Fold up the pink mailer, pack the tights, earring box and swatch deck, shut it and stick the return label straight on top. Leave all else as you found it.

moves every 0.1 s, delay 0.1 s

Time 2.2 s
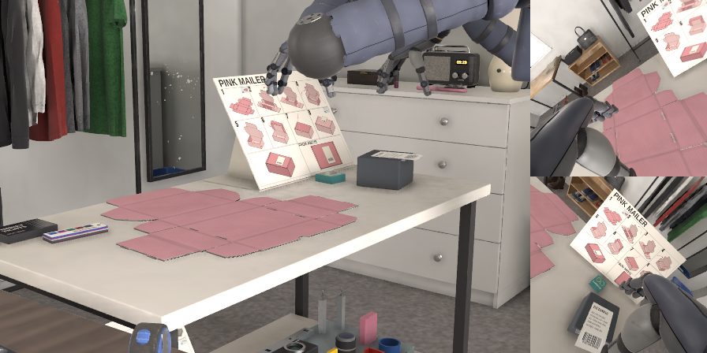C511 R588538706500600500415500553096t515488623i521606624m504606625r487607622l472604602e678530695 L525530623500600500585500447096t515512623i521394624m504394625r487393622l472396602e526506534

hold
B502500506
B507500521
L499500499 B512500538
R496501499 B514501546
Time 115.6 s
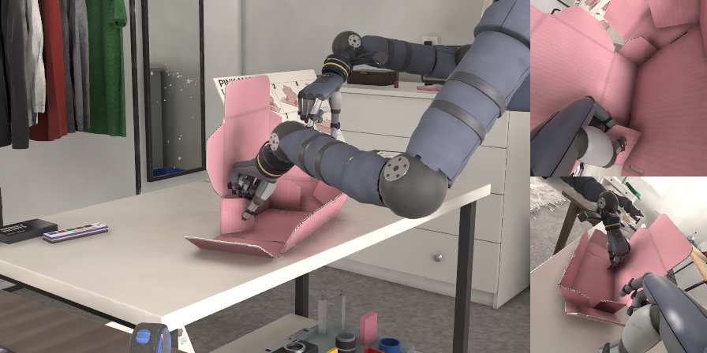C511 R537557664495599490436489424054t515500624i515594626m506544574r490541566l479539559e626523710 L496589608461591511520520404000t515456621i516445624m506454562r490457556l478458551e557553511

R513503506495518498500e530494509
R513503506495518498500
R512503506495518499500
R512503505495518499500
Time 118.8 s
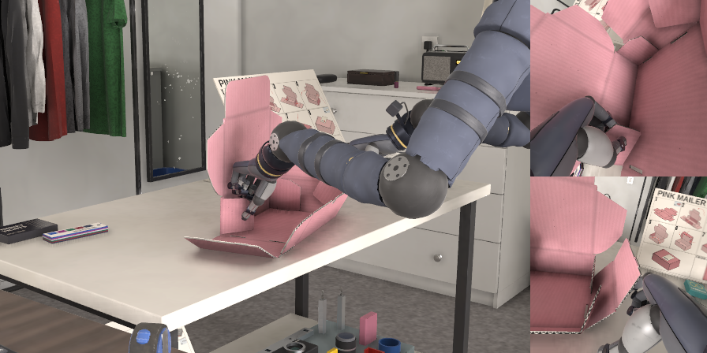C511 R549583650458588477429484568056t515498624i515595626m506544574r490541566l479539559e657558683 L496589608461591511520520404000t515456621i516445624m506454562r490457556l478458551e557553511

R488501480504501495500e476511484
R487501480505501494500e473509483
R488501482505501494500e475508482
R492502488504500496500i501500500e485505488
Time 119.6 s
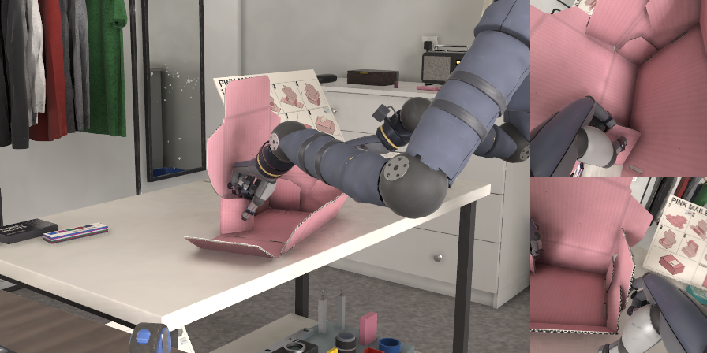C511 R545583640465593487429483568057t515498624i514596625m506544574r490541566l479539559e644564673 L496589608461591511520520404000t515456621i516445624m506454562r490457556l478458551e557553511

R488494502505497513500i502498501
R485494503507497511500
R482496504508497505500
R479497504508498501500
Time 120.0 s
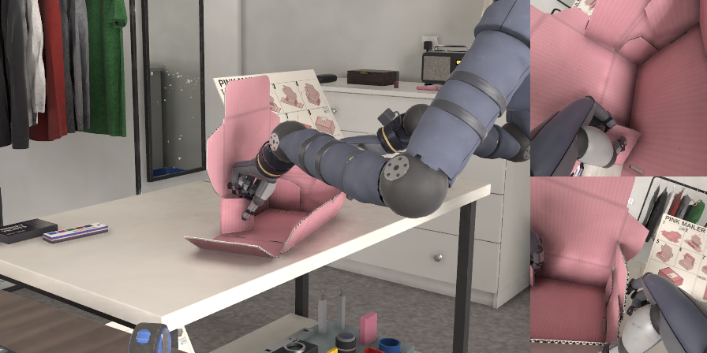C511 R541580641454588491430470565056t514498624i514594626m506544574r490541566l479539559e646563673 L496589608461591511520520404000t515456621i516445624m506454562r490457556l478458551e557553511

R480498504507499499500t501502501
R486500503505500499500
hold
Rt501504501
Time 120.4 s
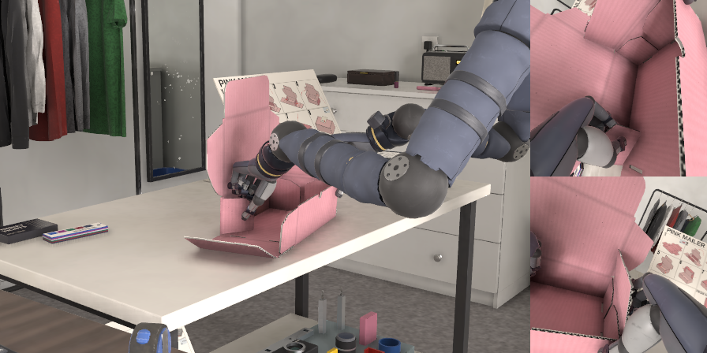C511 R535579643453588500430462561057t514496624i514594626m506544574r490541566l479539559e640563673 L496589608461591511520520404000t515456621i516445624m506454562r490457556l478458551e557553511

Rt501509501i501494501m500500499r500500499l500500499
Rt501515501i501488501m500500497r500500497l500500497
Rt501520501i501483501
Rt501515501i502486501m500500497r500500497l501500497
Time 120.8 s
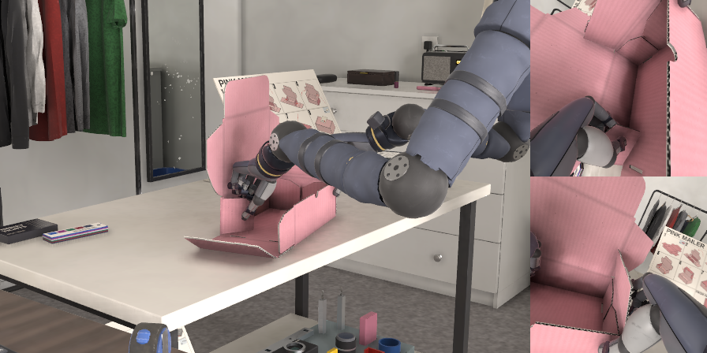C511 R535578643453588500430462561050t515502625i514591626m506544572r490541564l479539557e640563673 L496589608461591511520520404000t515456621i516445624m506454562r490457556l478458551e557553511

R496503500501498499500t501509500i502493500m500500497r500500497l501501498e498497506
R494502498504493499500t501503500i502499500m500500497l500501498
R492502495507488498500m500500497r500500497l500500498
R491501493509486496500t500502500i502501500m500500497r499501498l500500498
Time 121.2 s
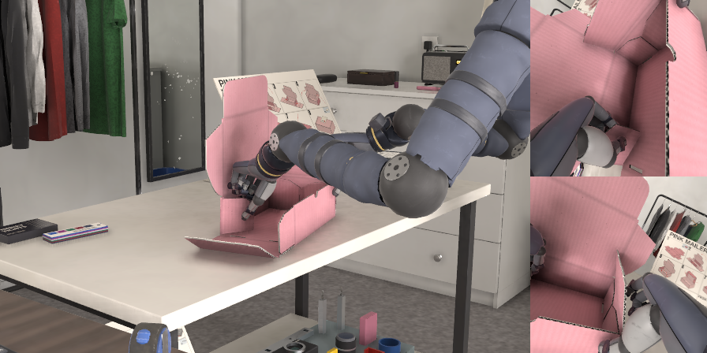C511 R535579642453588501426460555048t516503625i513589626m506544568r491541560l479540555e640562675 L496589608461591511520520404000t515456621i516445624m506454562r490457556l478458551e557553511

R491502492508487494500t499500500i503501500
R490504491506487491500i503501501m500500501r500501501l500500501
R490506492505487488500i504498501m500500502r500500502l500500502
R490509494504489485500m500500503r500500503l500500503
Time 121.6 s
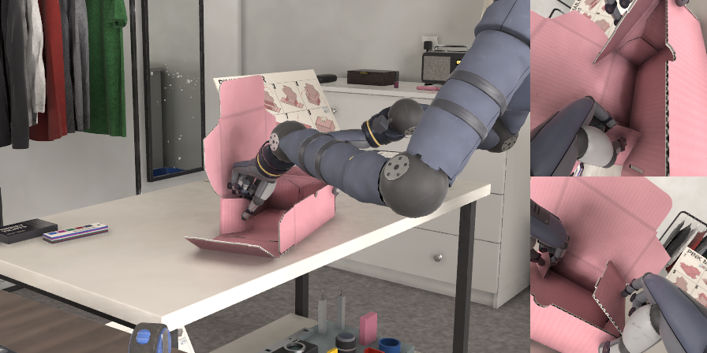C511 R533578641459591504417461539052t515502625i511595625m506544566r490541559l479540553e636559679 L496589608461591511520520404000t515456621i516445624m506455562r490457556l478458551e557553511

R491511496502492483500t501500500m500500503
R491511497501494482500i503496501m500500503r500500502l501499502
R492511499500495484500r500499502
R495509500500497490500m500500502
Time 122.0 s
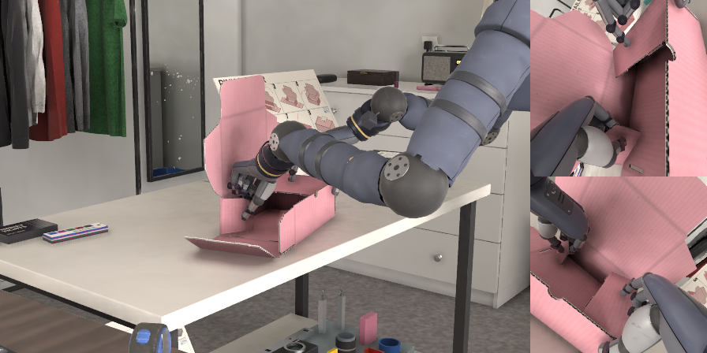C511 R531580638477597504406477526054t515501625i514596625m506544570r490541562l478540556e626555681 L496589608461591511520520404000t515456621i516445624m506454562r490457556l478458551e557553511

Rt500501500l500500501
Ri500497500r500500501
hold
R497506502499500495500m500500501e495497503
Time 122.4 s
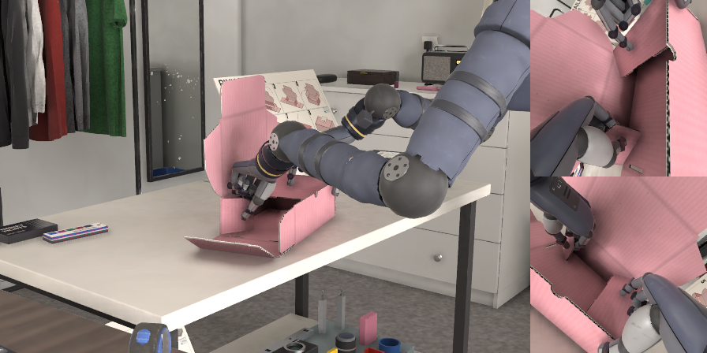C511 R531581638484599504404484524054t515501625i515596625m506544572r490540564l479539558e623554681 L496589608461592511520520404000t515456621i516445624m506454562r490457556l478458551e557553511

R495508504497502489500e487495500
R494511507495506484500l500500501e482495495
R494510509495510485500r500500501
R496508510497509489500
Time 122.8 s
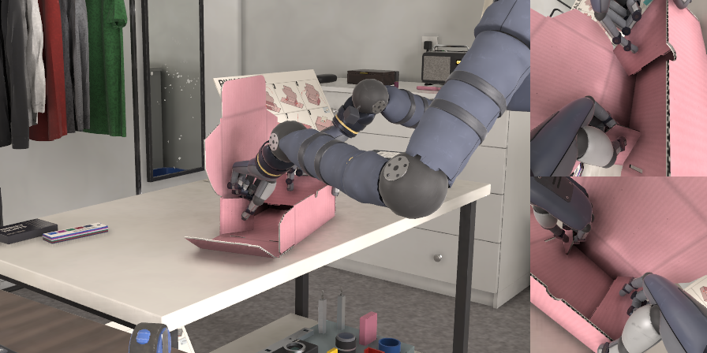C511 R531582639496600501404496527054t515500624i515595625m506544573r490540564l479539558e618553680 L496589608461592511520520404000t515456621i516445624m506454563r490457556l478458551e557553511

R498506510499498494500t499501500i499500500
R500505511500487498500t499499500i499502500m500500501r500500501
R501504512500482499500t499498500i499503500l501500501
R500504513500482499500t499499500m500500502
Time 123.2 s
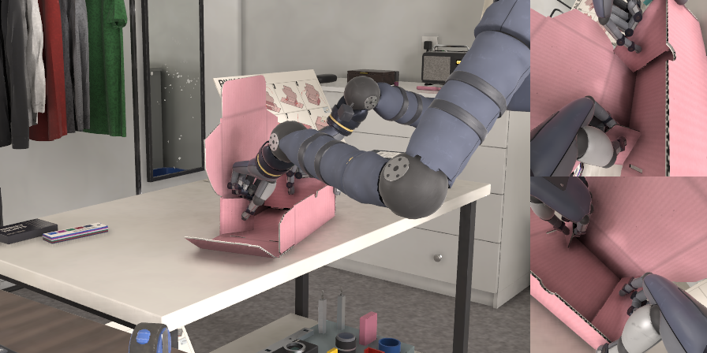C511 R531583641505600499403505525056t516498624i516594625m506544573r490540565l478539559e617551681 L496589608461592511520520404000t515456621i516445624m506454563r490457556l478458551e557553511

R499505513500482500500
R499505514500482500500t498504500i499498500
R499506513500482499500t498505501m500500502
R498507511500484499500t500505501i499496501
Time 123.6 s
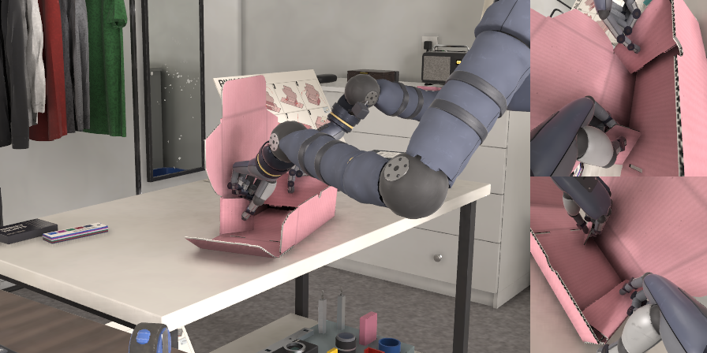C511 R532583644503600501400503493057t515498624i516597625m506543573r490540566l479539560e620548689 L496589608461591511520520404000t515456621i516445624m506454563r490457556l478458551e557553511

R498507509500486499500t501517501i500481502m500500499r500500498l500500498
R497507507499488498500t501525500i500473501m500500497r500500497l500500497
R497508506499488498500t502533496i502463497
R498507506500488498500t501522496i501472496m500500497r500500497l501500497
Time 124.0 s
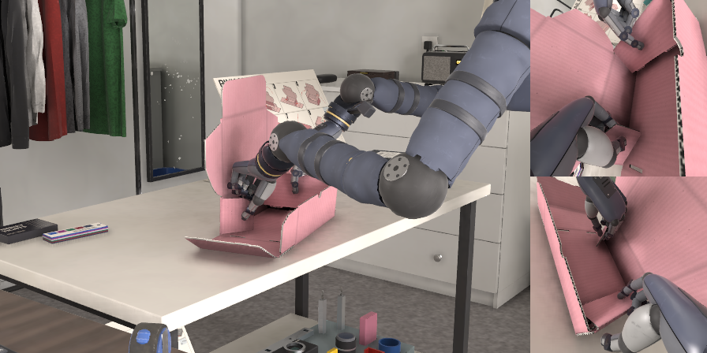C511 R531583646502600501403503474037t516513625i516587627m506543571r490540564l479539558e621544693 L496589608461591511520520404000t515456621i516445624m506454563r490457556l478458551e557553511

R498507507500488498500t499485500i498508499m500500504r500500502l500500502
R498507507500489498500t499482502i498506499m500499505r500500502l500500502
R498506507500489499500t499480502i498512499l500500503
R497507505500488499500t499496500i498502499m500501505r500500502
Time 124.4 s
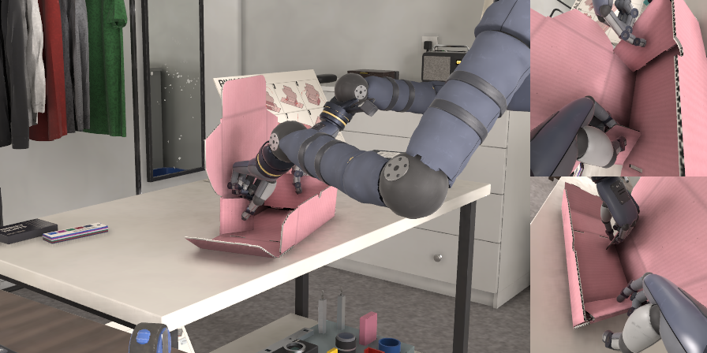C511 R531583647502600502411502455032t515515625i515582626m506542571r490540565l479539558e620541695 L496589608461591511520520404000t515456621i516445624m506454563r490457556l478458551e557553511

R496508505500488498500
R495508504500487498500t500507499i500498500m500502503
R494508503500485499500t501512499i501492500m500502501r500500499l500500499
R494508503499483499500t501510499m500502500r500500497l500500498
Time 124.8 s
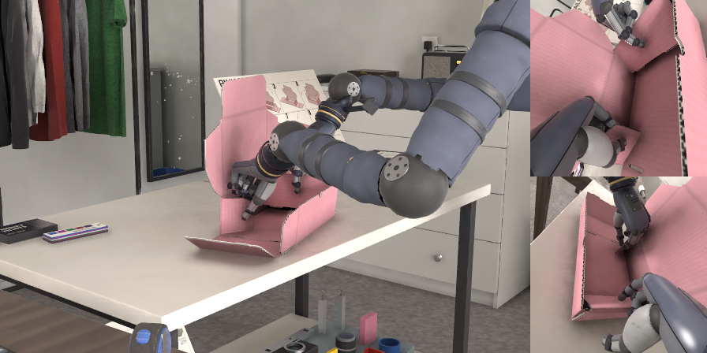C511 R530583647501600502421502439032t515516624i514584625m506542572r490540566l479539559e619539696 L496589608461591511520520404000t515456621i516445624m506454563r490457556l478458551e557553511

R494508502499481499500i501493500m500501500
R494507502499481499500t500504500i501493500m500501500r500501498l500500498
R494507501499481499500t500504500i501493500
R493506501499482499500t500504500
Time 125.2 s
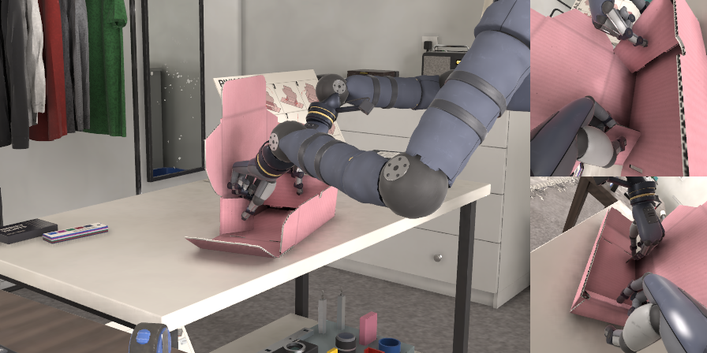C511 R528583648499600501441500420021t515524624i515577625m507543569r490541563l479539557e615537696 L496589608461591511520520404000t515456621i516445624m506454562r490457556l478458551e557553511

R494506500500486498500t500505499i500494499m500500501
R495506500501491498500t500504499i500494499r500500499
R496507499501495498500t500504500
R496506499501497499500i501496500
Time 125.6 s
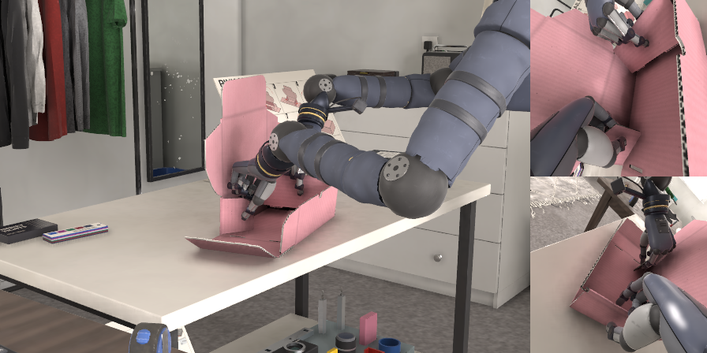C511 R527584647500600501455501411014t516529623i515573625m507543569r490541563l478539557e609536693 L496589608461591511520520404000t515456621i516445624m506454562r490457556l478458551e557553511

R497506500t500502500i501496500
Rt500503500i501496500r499500500
Ri500495500
Rt500503500
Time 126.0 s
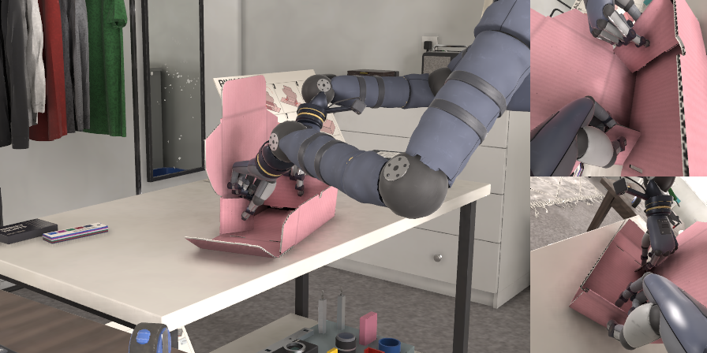C511 R527584646499600502457501409009t516533623i516569625m507543568r490541562l478539556e608536693 L496589608461591511520520404000t515456621i516445624m506454562r490457556l478458551e557553511

Rt500503499i500495499
Rt500504499i501494499
hold
R498506502t500505499i501494499
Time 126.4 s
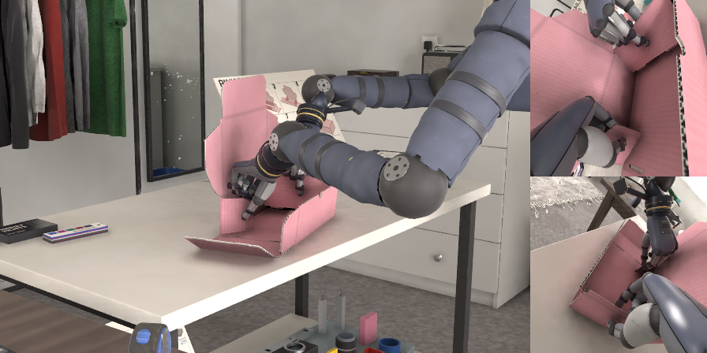C511 R527584646499600502458501409007t516534623i516568625m507543568r490541562l478539556e608536693 L496589608461591511520520404000t515456621i516445624m506454562r490457556l478458551e557553511

Rt500506499i500493499
Rt500507498i500492498
Rt500509498i501490498m500500501r500500499l501501499
Rt501510497i502489497
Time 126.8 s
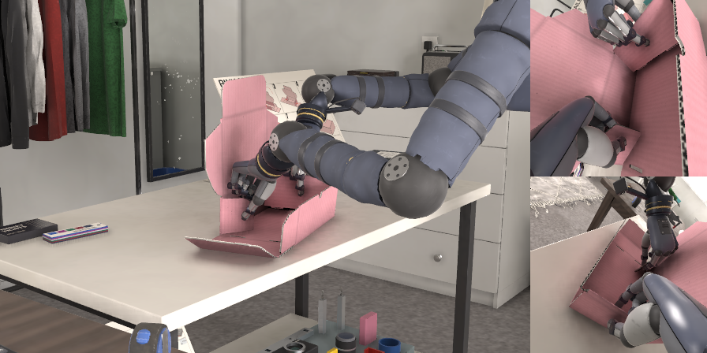C511 R527584646499600502458501409005t516534623i515567625m507543568r490541562l478539556e608536692 L496589608461591511520520404000t515456621i516445624m506454562r490457556l478458551e557553511

Rt501511497i502488497
R498503502t501513496i502487497
R498501502t501514495i501486496m499500500r500501499l500500499
R498501502t501515495i502485496
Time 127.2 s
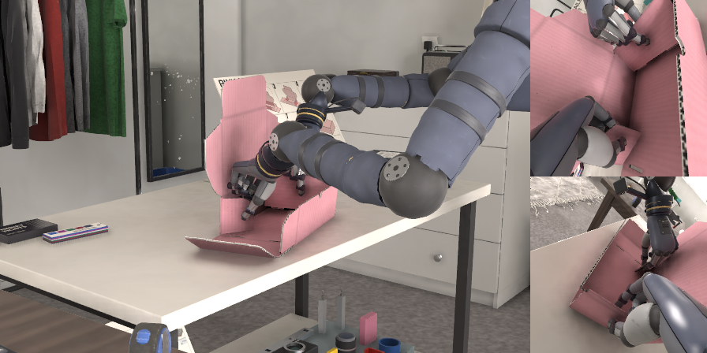C511 R527584646500600502458502409004t516535623i516565625m507544568r490541561l479540555e608536692 L496589608461591511520520404000t515456621i516445624m506454562r490457556l478458551e557553511

R498502502500500499500t501516495i502484495m500500499
R498506502t502516494i503482494r500500499
R498512501t502517494i503481494
R498517501t502518493i503481493r500500499l500501499
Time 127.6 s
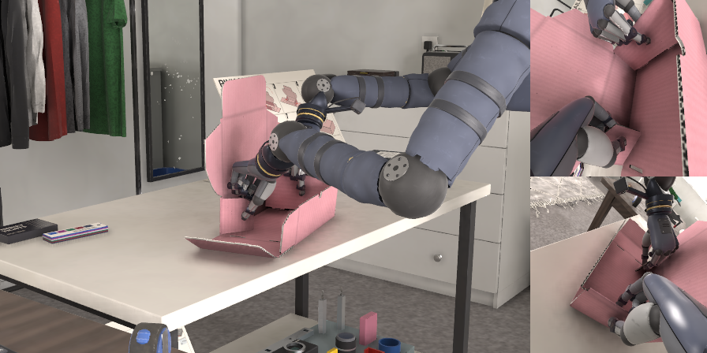C511 R527584647500600502458502409002t516537623i516564625m506544567r490541560l478540555e608536693 L496589608461592511520520404000t515456621i516445624m506454563r490457556l478458551e557553511

R498521501t502520492i502481493m500500501
R499521502t502521492i502481493m500500501r500500499
Rt502523491i502481493l501500499
hold
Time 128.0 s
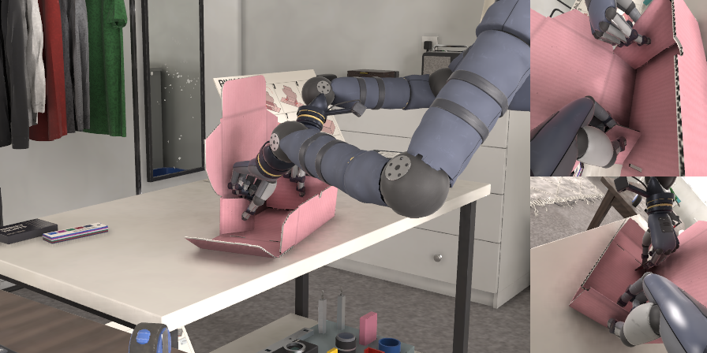C511 R526585646499600502458501409002t516535624i516560624m507545564r490542559l478541554e608536692 L497589608461591511520520404000t515456621i516445624m506454563r490457556l478458551e557553511

Rt502525489i503480492m500499502r500501499
Rt503526489
Rt503527488i504479491m500499502r500501499l500500499
Rt503528487i504478490
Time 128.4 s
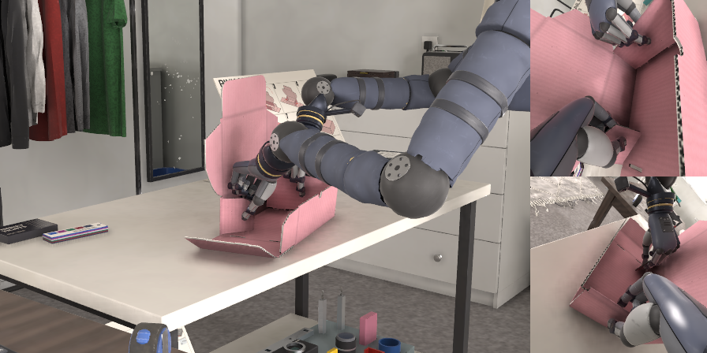C511 R526585646499600502458502409002t516535624i516559623m506546563r490542559l479541553e608536692 L496589608461591511520520404000t515456621i516445624m506454563r490457556l478458551e557553511

R499511503t503529487m500499501r500500499e501500501
R499502503t503527488e501496504
R499499502t501512496i500489496m500500501
Rt499499500i499499499m500501500
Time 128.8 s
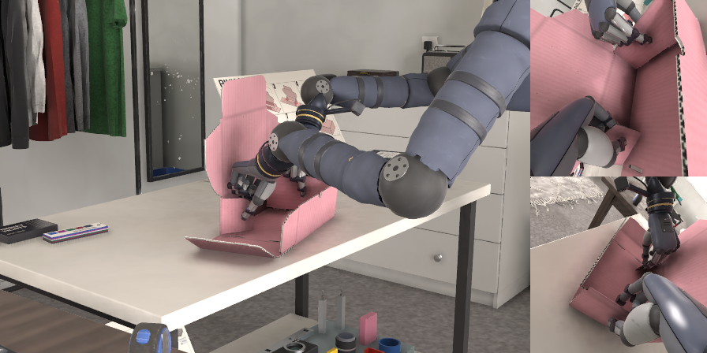C511 R526585647500600503458503410001t517537623i519560624m507545564r490542558l478541552e608535693 L496589608461592511520520404000t515456621i516445624m506454562r490457556l478458551e557553511

Rt499497500i499500499r500500501
Rt499496500i499500499
Rt500498500
hold
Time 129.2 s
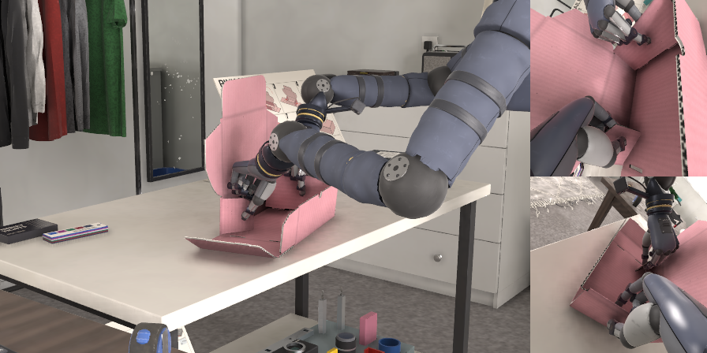C511 R527584647500600502458502409007t516533623i517565624m507547563r490542558l478541552e608535693 L496589608461591511520520404000t515456621i516445624m506454562r490457556l478458551e557553511

Ri500496499
Ri501496499
R498502501i501495499
hold
Ri501494499
Ri501494499
Ri501493499
Ri501493498
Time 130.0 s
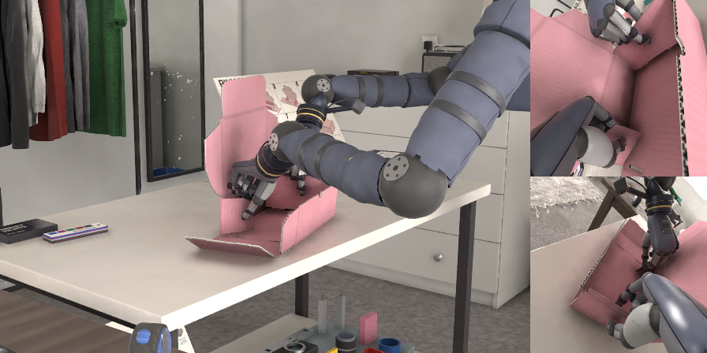C511 R527584647500600502458502409008t516533624i517564624m507547563r490542558l478541552e608535693 L496589608461592511520520404000t515456621i516445624m506454562r490457556l478458551e557553511

Rt499497501i498500500m500498505r500498505l500499504
R498503502t500504499i499497499m500497510r500498507l501498507
R498505502t501512496i500489497m500498506r500499503l501499504
R497506502t502522492i502480493m500500501r500501498l500501499
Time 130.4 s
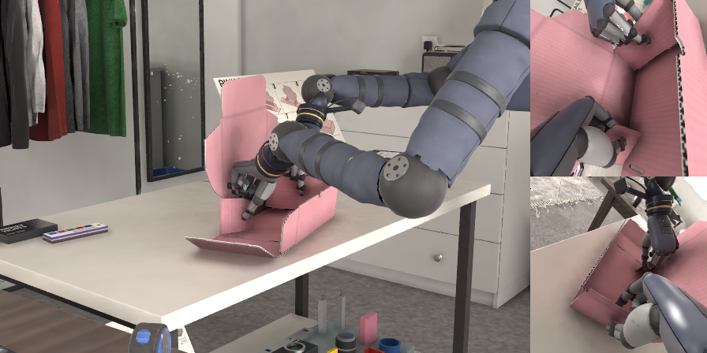C511 R527584647500600502458502409005t515533623i516565625m507543568r490540564l479539557e608535693 L496589608461591511520520404000t515456621i516445624m506454562r490457556l478458551e557553511

Rt504528486i505470486m500501498r500500497l501500497
Rt503528486m500500497r500500497l501501498
Rt504529486i506472486m500500497r500500497l501501498
R497505501l500500498
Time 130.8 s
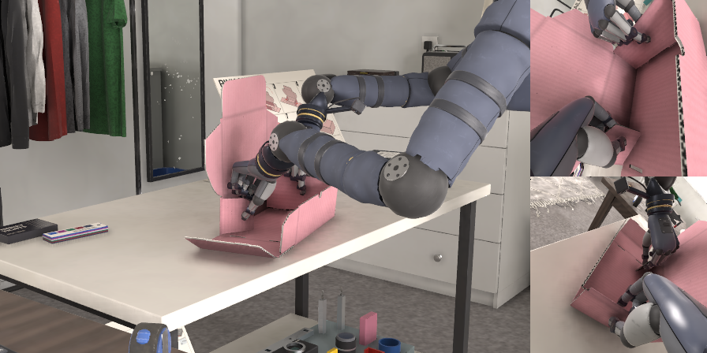C511 R527584647500600502458502409000t516538622i516561624m507545566r490541561l479540555e608535693 L496589608461591511520520404000t515456621i516445624m506454562r490457556l478458551e557553511

Rt503527487m500500498r500501497l500500498
R497502500l500500498
R497498500
Rr499501498l500501499
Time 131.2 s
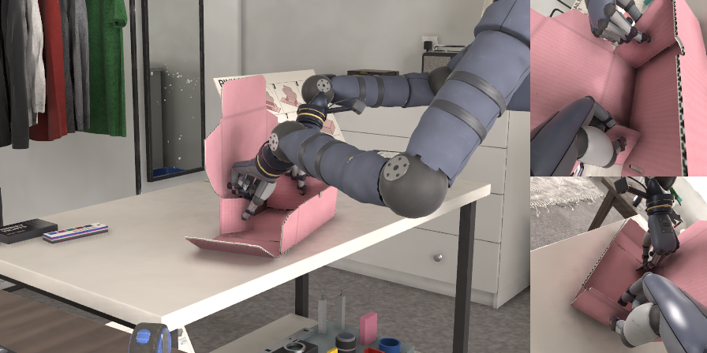C511 R527584647500600502458502409000t515539622i516561624m507545563r490541557l479540552e608535693 L496589608461591511520520404000t515456621i516445624m506454562r490457556l478458551e557553511

R497498500
R497502500
R497509500
R497514500
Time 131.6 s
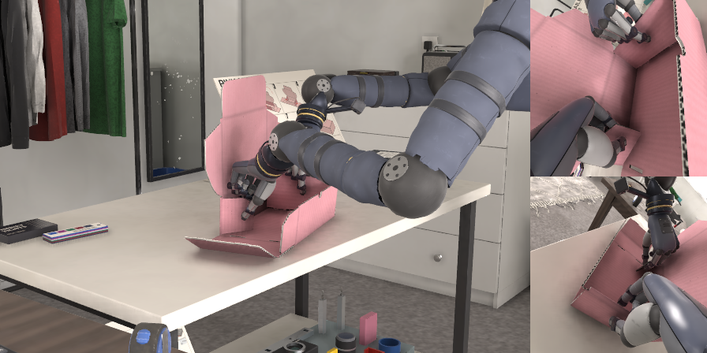C511 R527584647500600502458502409000t515539622i516561624m507545563r490542556l478541551e608535693 L496589608461592511520520404000t515456621i516445624m506454562r490457556l478458551e557553511

R497519500
R497520500
R498520501
hold
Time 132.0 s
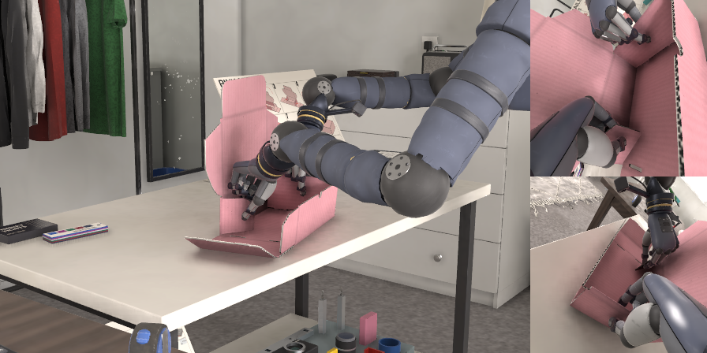C511 R527585647499600502457501410000t515537622i516558623m507545561r490542556l478541551e608535692 L497589608461591511520520404000t515456621i516445624m506455562r490457556l478458551e557553511

hold
hold
R498514502
R498508502
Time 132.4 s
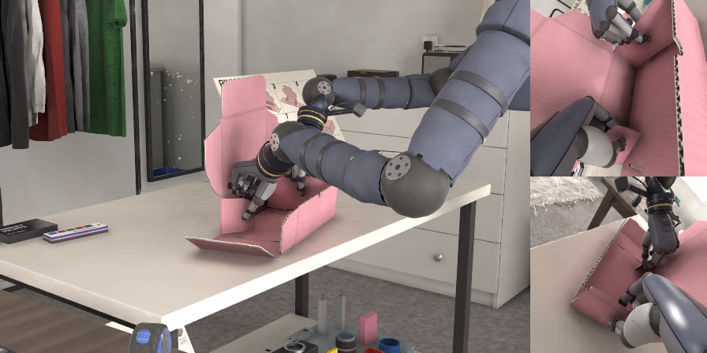C511 R527585647499600502457501410000t515537622i516558622m507545561r490542556l478541551e608536692 L496589608461591511520520404000t515456621i516445624m506455562r490457556l478458551e557553511

R498504501
R498500501t503522491i504481492m500500501r500501500
R498499501t501508498i501493498r500501500
Rt500499500i498500499m500500499r500499500
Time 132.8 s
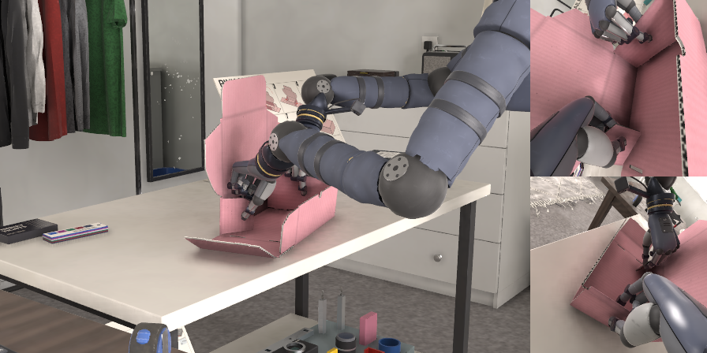C511 R527585647500600502457502410000t517538622i522559624m507545563r490543556l478541551e608535693 L496589608461592511520520404000t515456621i516445624m506454562r490457556l478458551e557553511

Rt498498500i494501499r500499500
Rt499498499i499500499
Ri500499499
Ri499498499
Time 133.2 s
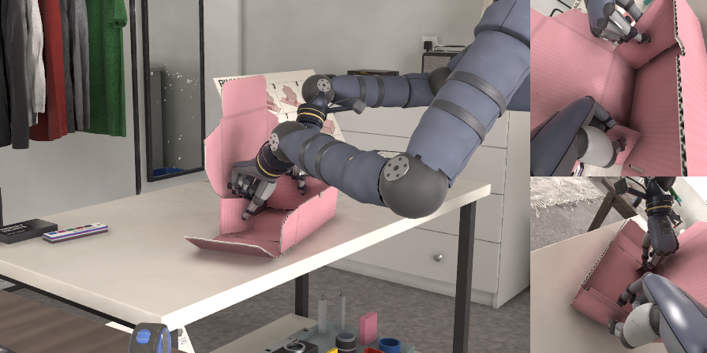C511 R527584647500600502458502409004t516535623i517563624m507545562r490542556l478541551e608535693 L496589608461591511520520404000t515456621i516445624m506454562r490457556l478458551e557553511

Ri499497499
Ri499496499
hold
Ri500495499
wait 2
R497504501t501503500i501497500m499499512r500499509l501498508
R498506501t502516495i503485495m499499509r500499507l501498506
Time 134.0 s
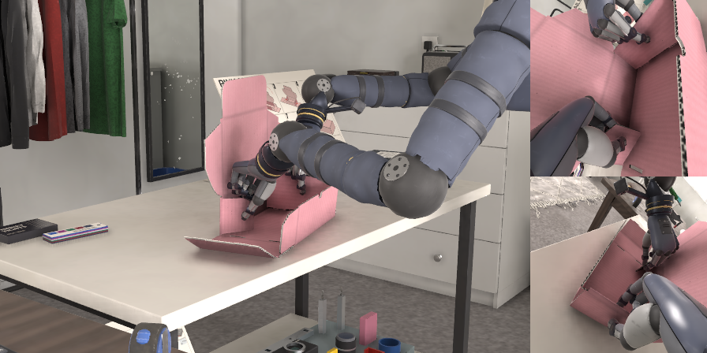C511 R527584647500600502458502409004t515534622i516562623m507545562r490542556l478541551e608535693 L496589608461591511520520404000t515456621i516445624m506454562r490457556l478458551e557553511

Rt504528488i505474488m500500504r500500502l500500502
R498506501t503527487i504474487m500501498l500500498
Rt503528487i504474488m500500497l501500498
R498506501m500500497r500501497l501501498
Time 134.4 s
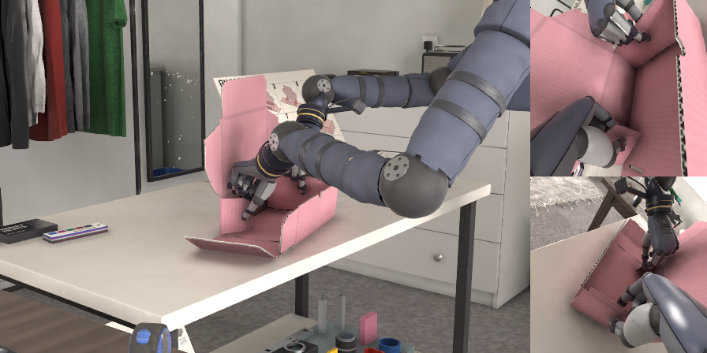C511 R527584647500600502458502409000t516538622i517558623m506544567r490541561l479540555e608535693 L496589608461591511520520404000t515456621i516445624m506454562r490457556l478458551e557553511

R498509500t503527487l500501498
R498513500i504474487m500501498r500501497l500500498
R498517500r500501497l500500498
R498520500
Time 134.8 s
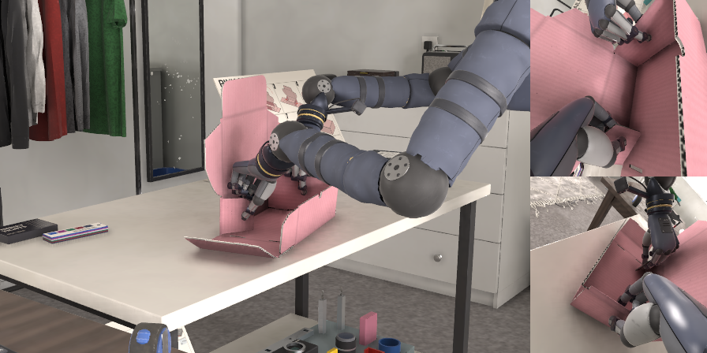C511 R527585647499600502457502410000t516539622i517558623m506545564r490542558l479541553e608535693 L496589608461591511520520404000t515456621i516445624m506454562r490457556l478458551e557553511

R498520500
Rl500501499
hold
hold
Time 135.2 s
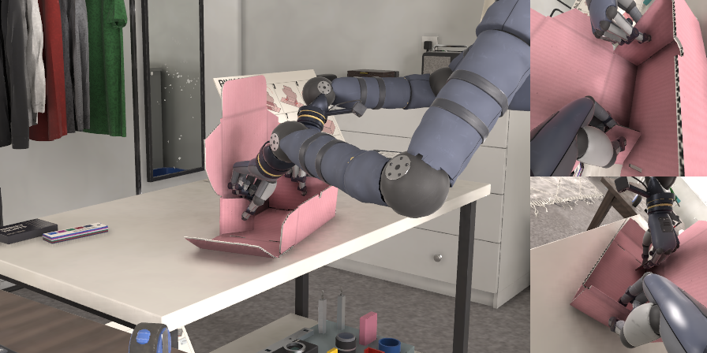C511 R527585647499600502457501410000t516538622i517556622m506546561r490543556l478541552e608536692 L497589608461591511520520404000t515456621i516445624m506455562r490457556l478458551e557553511

R498523500504500496500
R497527499508500494500
R498527500507500495500i504479489
hold
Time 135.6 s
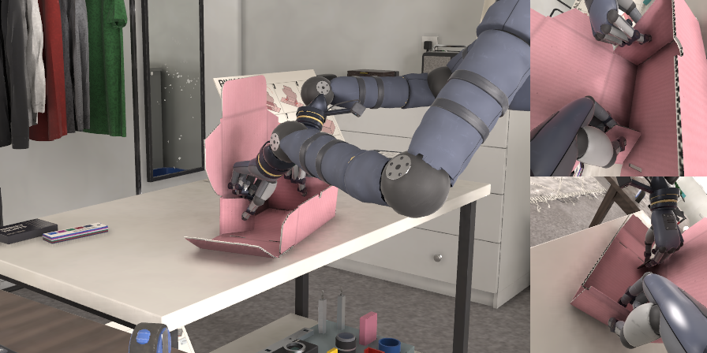C511 R526586646501600507457507410000t516536622i517553621m506546560r490543556l478542551e606535691 L497589608461591511520520404000t515456621i516445624m506455563r490457556l478458551e557553511

R500524503500500497500i503483492
hold
hold
R500525503t503527489i502487495
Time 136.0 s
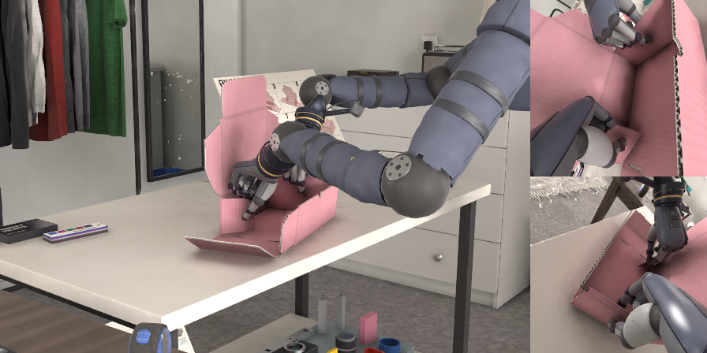C511 R526587646502599510457510410000t516535623i518552620m506545559r490543556l478542551e605535691 L497589608461591511520520404000t515456621i516445624m506455562r490457556l478458551e557553511

R500526503t502523491i501490496
R500526503t502521492i500492497
Rt502520493i498494498
Rt502519494i500496499
